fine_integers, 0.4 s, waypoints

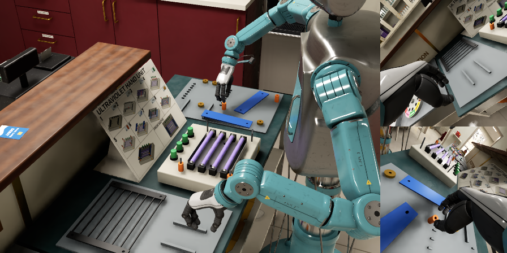R 392 -435 69, 0 0 -100, 40 92 0, 25, tips 15 27 124, 24 67 126, 6 67 125. L 349 441 203, 0 0 -100, -98 18 0, 30, tips 15 -24 124, 23 -69 125, 7 -70 125. Base. Camera 227 1266 1070, 15 -81 -56, -99 -17 -2
39238,-43496,6884,6335,30749,-19,2513,1548,2694,12383,2421,6716,12564,643,6698,12533,34929,44058,20297,20127,-24097,17,3018,1484,-2407,12431,2347,-6893,12529,678,-6956,12511,0,0,0

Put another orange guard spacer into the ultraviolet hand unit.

39265,-43420,4305,6209,30771,-34,2487,1564,2707,12385,2419,6513,12565,642,6552,12532,34912,44046,20308,20127,-24098,17,2970,1503,-2482,12418,2337,-6910,12525,675,-6963,12507,-1,-3,0
